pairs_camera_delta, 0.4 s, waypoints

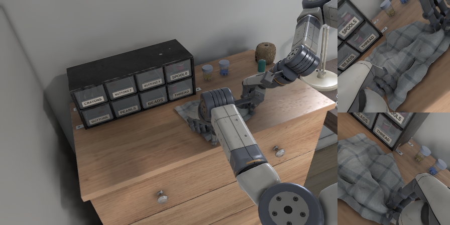R 253 -16 836, -1 80 59, -58 -49 65, 0, tips 15 44 122, 20 55 126, 4 50 124, -13 48 122, -28 50 109. L 120 64 770, 13 77 63, 21 60 -78, 40, tips 15 -19 124, 21 -74 125, 4 -75 125, -12 -75 122, -28 -76 109. Camera 558, -12 -77 -62

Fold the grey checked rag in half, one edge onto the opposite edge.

R: thumb thumb_x=+3 thumb_y=+17 thumb_z=-8 index index_x=-1 index_y=-15 index_z=-6 middle middle_x=+1 middle_y=-4 middle_z=-2 ring ring_x=+0 ring_y=+0 ring_z=+0 little little_x=+0 little_y=+0 little_z=+0 | L: position x=+0 y=+3 z=+2 grip=-9 thumb thumb_x=+0 thumb_y=-5 thumb_z=+0 index index_x=+0 index_y=+4 index_z=+0 middle middle_x=+0 middle_y=+4 middle_z=+0 ring ring_x=+0 ring_y=+6 ring_z=+0 little little_x=+0 little_y=+4 little_z=+0
